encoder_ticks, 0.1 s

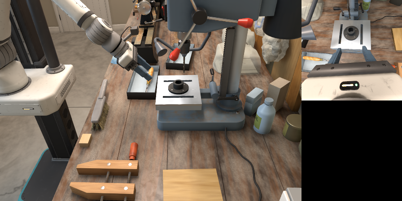R joints -78 24 111 -110 -14 96, 144 621 1062, -8 66 -75, 99 12 0, 66. Torso joints 548. Camera 958 725 1537, -80 -10 -59, -7 100 -7
1162,2326,3312,802,1894,3137,66,548

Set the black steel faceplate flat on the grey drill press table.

1168,2307,3334,803,1890,3130,66,548
